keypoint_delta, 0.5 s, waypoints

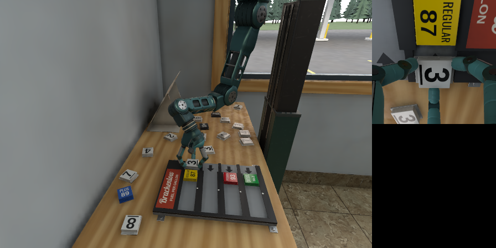R 21 540 679, 0 100 -1, -81 0 59, 52, tips 0 -34 152, 32 19 152, -28 16 151. Base. Camera 573, -1 47 89, 100 1 0

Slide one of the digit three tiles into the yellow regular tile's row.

R499500495510500491490500506t500492500i506503500m492505500 B500500500
